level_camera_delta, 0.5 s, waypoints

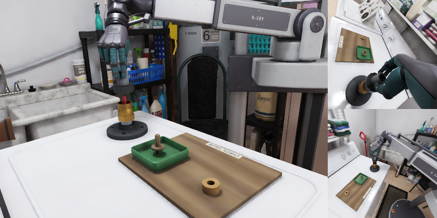R -123 106 685, 0 100 -1, -5 -1 -100, 24, tips 16 26 122, 24 66 123, 6 65 122, -8 29 64, -17 31 57. Camera 287, -1 30 95, 100 4 0

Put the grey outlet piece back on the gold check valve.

R499506500500500500485t502531487i497483495m500483492r500500499l500500501
